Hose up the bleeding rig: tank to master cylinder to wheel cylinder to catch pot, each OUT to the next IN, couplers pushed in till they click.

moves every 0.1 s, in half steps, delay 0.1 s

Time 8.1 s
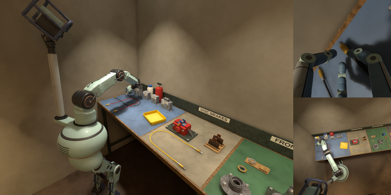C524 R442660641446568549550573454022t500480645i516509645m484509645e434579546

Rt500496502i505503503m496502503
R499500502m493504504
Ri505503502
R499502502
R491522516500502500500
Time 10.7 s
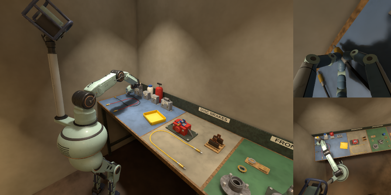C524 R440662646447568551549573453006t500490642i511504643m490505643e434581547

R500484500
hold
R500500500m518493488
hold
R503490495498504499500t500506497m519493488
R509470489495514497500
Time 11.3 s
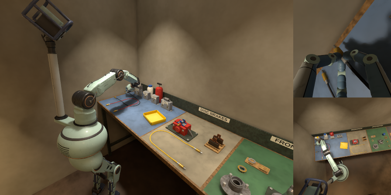C524 R440659646447568551549573453006t500490642i511504643m490505643e433578546

R520454477491526492500i481493488
R532448458486540489500
R542450444484548488500
R548458435487548487500
R551468433489548487500m519493487
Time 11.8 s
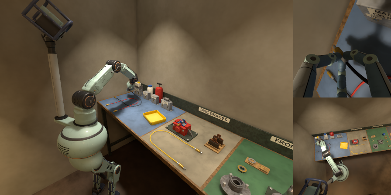C524 R447648637468576556537565433006t500490642i511504643m490505643e429555538

R556476429490550485500i481494487
R558484425493550484500
R560490422494550483500t500505497m520493487
R558498425495548485500t500505498i480494487
R555504430498544487500
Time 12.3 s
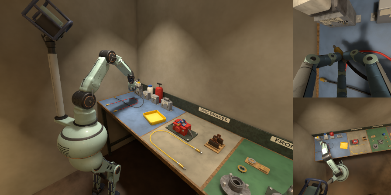C524 R463642617506582557510556418006t500490642i511504643m490505643e423535524

R551510437499538486500m520494487
R549516441501536487500
R548520442501534487500
R545524443501530487500
R546526446503528488500i480495487
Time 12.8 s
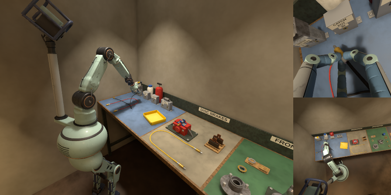C524 R478644599535579550486557419006t500490643i511504643m490505643e421531519

R549530445504530489500
R555538442505534484500i479495487
R564548438507538481500
R565550445509534480500t500504498
R561550459511528481500m521494486
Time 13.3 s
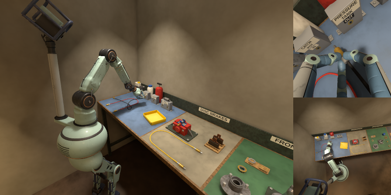C524 R493652583559571539471564429006t500490643i511505643m490505643e426535521

R551542477509522484500i479495486
R540530496507514488500
R526518504504508493500
hold
hold
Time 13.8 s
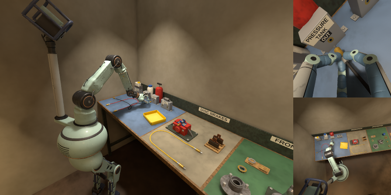C524 R506662577573560532468572439006t500490643i511505643m490505643e434546528

Rt500503499
Ri478495486
R503500502501500498500
R509500505504500498500m522494485
R511498509505500496500
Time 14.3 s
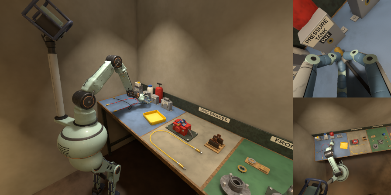C524 R507662578574559532468573440006t500489643i511505643m490505643e434547528

R513496510503498495500
R509498508502498497500
R505500503i478495485
Rt500503499
hold
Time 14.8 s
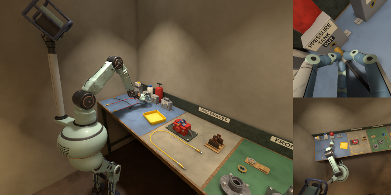C524 R509661580575556534471575441006t500490643i511505643m490505643e435548529

hold
hold
Rt500502499
Ri477495485
hold
